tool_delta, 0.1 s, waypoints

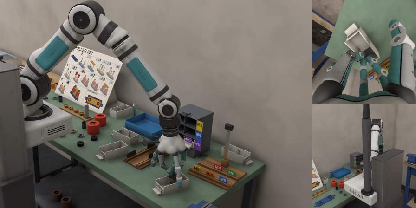R 94 782 1248, 10 99 -6, 86 -6 51, 0, tips 0 -7 145, 89 -29 145, 6 6 147, -6 6 147, -89 -29 145. Base. Camera 852, 2 38 92, 100 -4 0

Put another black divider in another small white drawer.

R500500501500502500500t500512493i501500500m491489491r509489491l500500500
